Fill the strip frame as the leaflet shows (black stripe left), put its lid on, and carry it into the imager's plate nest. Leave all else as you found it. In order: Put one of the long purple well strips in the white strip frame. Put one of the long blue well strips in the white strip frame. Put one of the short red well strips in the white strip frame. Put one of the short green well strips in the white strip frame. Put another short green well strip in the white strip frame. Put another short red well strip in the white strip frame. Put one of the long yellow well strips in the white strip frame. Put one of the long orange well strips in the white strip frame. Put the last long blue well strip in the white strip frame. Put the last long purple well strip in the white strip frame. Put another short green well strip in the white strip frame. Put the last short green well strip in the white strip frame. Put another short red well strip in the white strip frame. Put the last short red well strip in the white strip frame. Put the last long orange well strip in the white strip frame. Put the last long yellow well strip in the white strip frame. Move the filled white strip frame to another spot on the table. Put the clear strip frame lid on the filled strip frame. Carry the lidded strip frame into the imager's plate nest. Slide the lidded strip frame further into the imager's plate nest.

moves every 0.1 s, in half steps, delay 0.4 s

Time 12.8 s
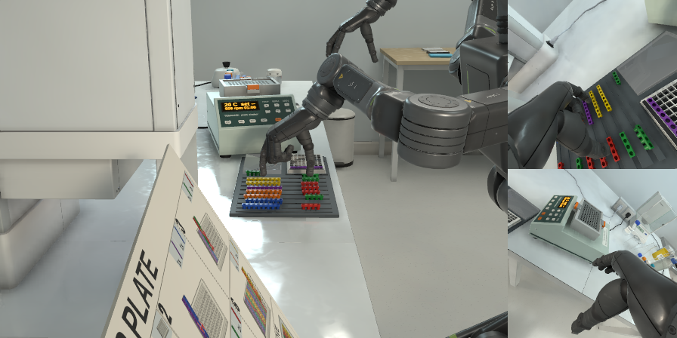C518 R565557656500600500400500503096t515488623i521606624m504606625r487607622l472604602e663510686 L514598538500600500600500496055t515501624i515406625m506456574r490459566l479461560e568558462

L480508461500502500500
L491508478
hold
hold
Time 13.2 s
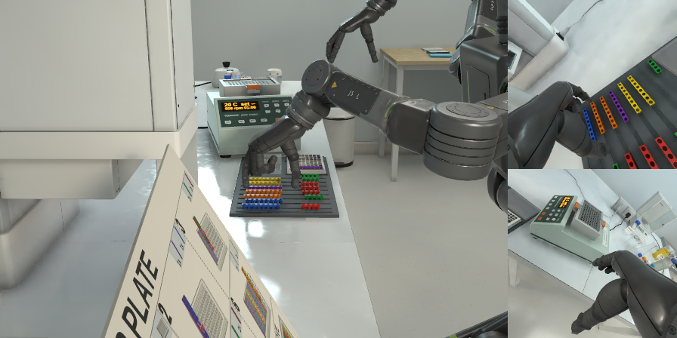C518 R565557656500600500400500503096t515488623i521606624m504606625r487607622l472604602e663510686 L506598521500600500600500496055t515501624i515406625m506456574r490459566l479461560e575559454

hold
hold
hold
L501498501
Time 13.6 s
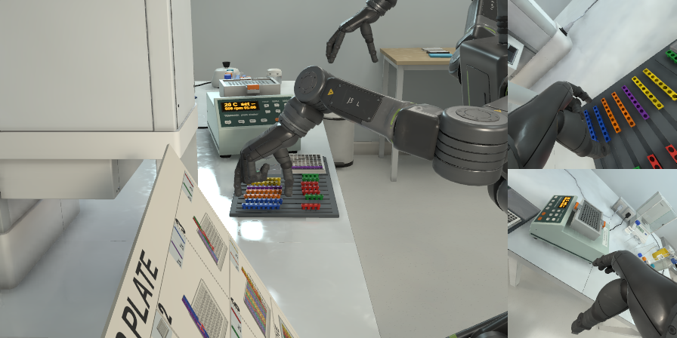C518 R565557656500600500400500503096t515488623i521606624m504606625r487607622l472604602e663510686 L503600515501600500600499495055t515501624i515406625m506456574r490459566l479461560e577560452

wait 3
L501512501e501498499
L503526500501498501500
L503524500
hold
